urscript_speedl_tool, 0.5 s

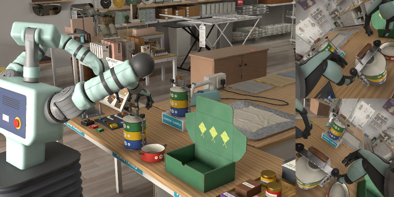R -45 591 1811, -11 98 18, 85 0 52, 37, tips 13 15 104, 18 64 105, 3 64 105. L -137 592 1942, 7 98 -19, -94 0 -34, 37, tips 13 -15 104, 17 -64 105, 4 -64 105. Base. Camera 812, -1 29 96, 100 4 0

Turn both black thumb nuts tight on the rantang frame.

speedl(in_tool([-0.108, -0.020, -0.114, 0.00, 0.00, 0.00]), a=5) # right
rq_move(96) # right
set_thumb([0.000, -0.003, 0.000]) # right
set_index([0.000, 0.003, 0.000]) # right
set_middle([0.000, 0.003, 0.000]) # right
speedl(in_tool([-0.066, 0.102, -0.103, 0.00, 0.00, 0.00]), a=5) # left
rq_move(98) # left
set_thumb([0.000, 0.000, 0.000]) # left
set_index([0.000, -0.003, 0.000]) # left
set_middle([0.000, 0.000, 0.000]) # left
set_base([0.000, 0.000, 0.000])
